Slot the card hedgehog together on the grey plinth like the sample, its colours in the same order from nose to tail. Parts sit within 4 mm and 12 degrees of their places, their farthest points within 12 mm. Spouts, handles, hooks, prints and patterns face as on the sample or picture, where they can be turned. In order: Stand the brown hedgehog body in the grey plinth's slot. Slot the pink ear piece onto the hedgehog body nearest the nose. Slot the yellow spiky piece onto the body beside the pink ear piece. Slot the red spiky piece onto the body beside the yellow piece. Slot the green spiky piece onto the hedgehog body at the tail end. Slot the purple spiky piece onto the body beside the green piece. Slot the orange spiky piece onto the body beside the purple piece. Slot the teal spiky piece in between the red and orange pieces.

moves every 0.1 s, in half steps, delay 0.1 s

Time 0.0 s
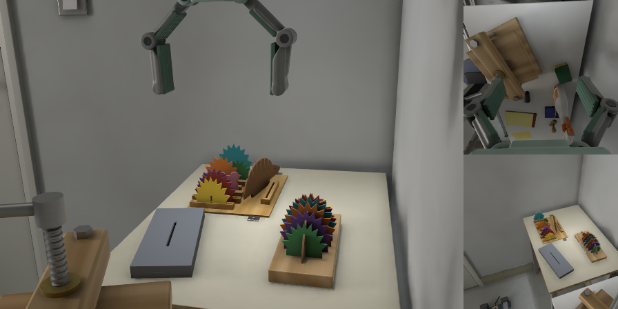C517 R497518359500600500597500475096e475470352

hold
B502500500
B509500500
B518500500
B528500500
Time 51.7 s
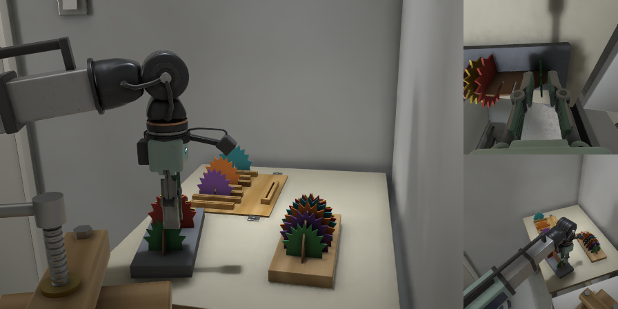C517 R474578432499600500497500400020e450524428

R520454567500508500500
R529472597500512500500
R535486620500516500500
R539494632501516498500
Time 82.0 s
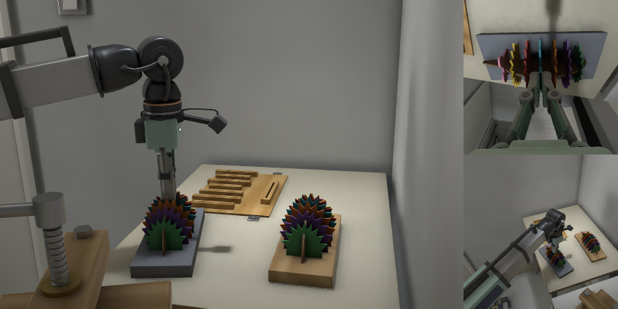C517 R470574448499600501499501400002e447521441

hold
R500514500
R500508500
R500502500
R500498500
hold
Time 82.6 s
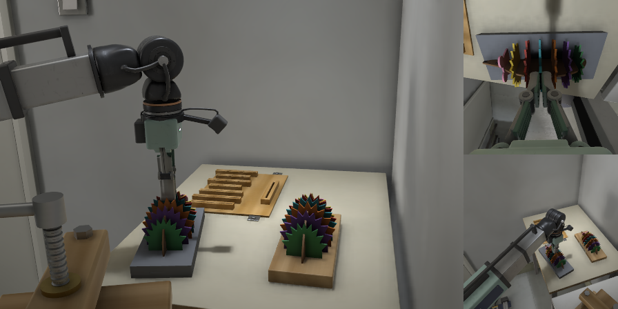C517 R470574448499600501499501400002e447521441

hold
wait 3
R500496500
hold
hold
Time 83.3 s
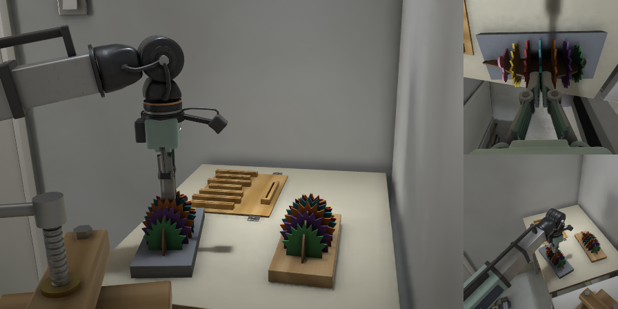C517 R470574448499600501499501400002e447521441

hold
hold
R500504500
R500506500500500500510
R500506500500500500503
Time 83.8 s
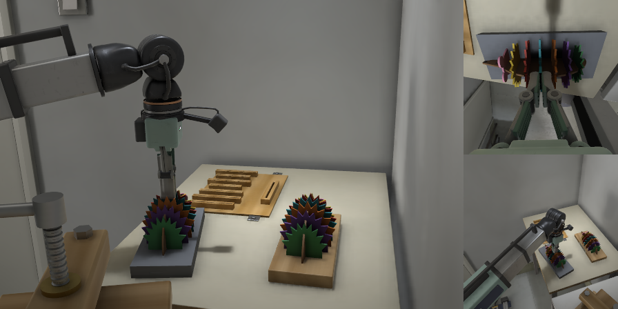C517 R470574448499600501499501400002e447521441

hold
hold
hold
hold
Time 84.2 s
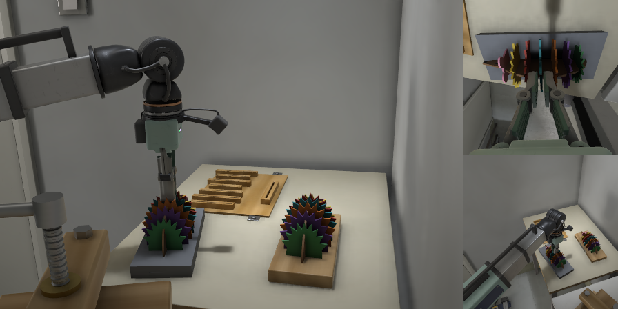C517 R470575448499600501499501400008e447521441

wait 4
R500502500
hold
hold
R500494500
R500484500
R500462500
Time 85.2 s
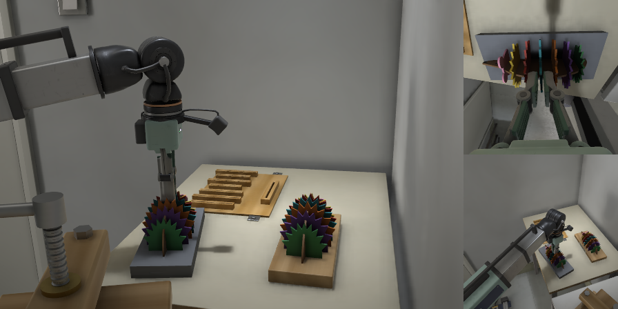C517 R470575448499600501499501400008e447521441

R500436500
R500410500
R497392498500500500540
R487390494500500500540
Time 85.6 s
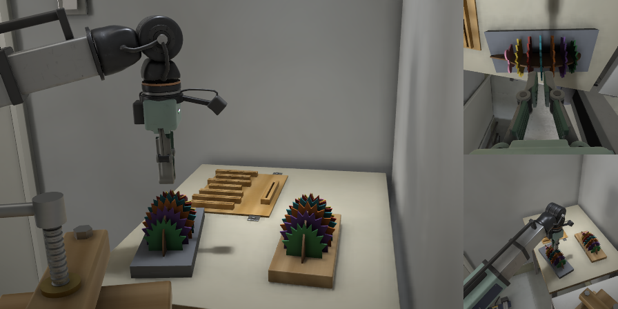C517 R470564448499600501499501400008e447514441

R473400489500500500540
R451426484500500500540
R437452479500500500540
R438476480500500500540
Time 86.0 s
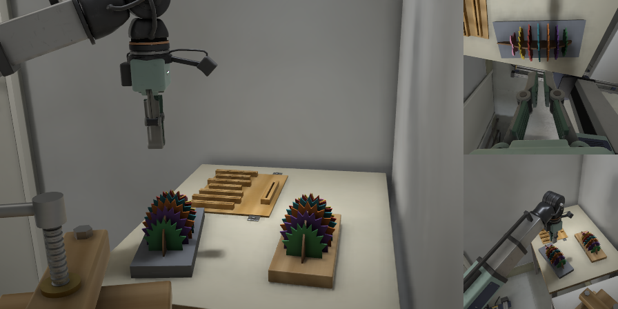C517 R466550447499600501499501400011e444501440

R455490484500500500540
R475498491500500500540
R489500495500500500540
R496500499500500500535
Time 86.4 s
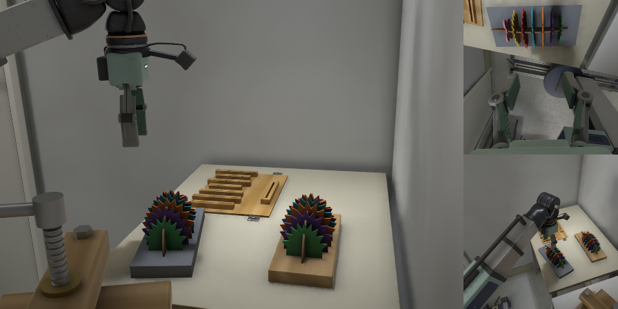C517 R459548444499600501499501400072e437499437

hold
hold
R500500500
hold
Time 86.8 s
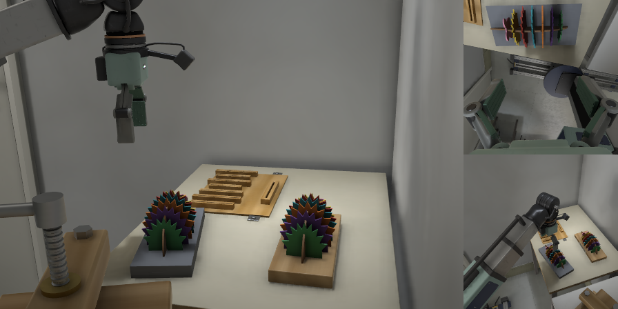C517 R458548444499600501499501400096e436499437

hold
hold
hold
hold
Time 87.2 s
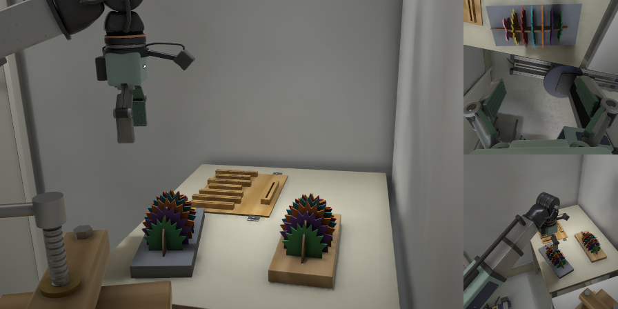C517 R458548444499600501499501400096e436499437

hold
hold
hold
hold
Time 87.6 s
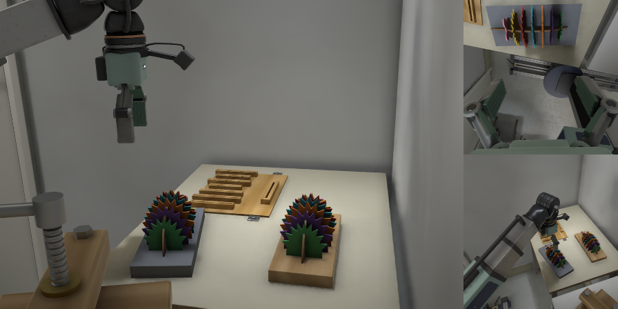C517 R458548444499600501499501400096e436499437

done
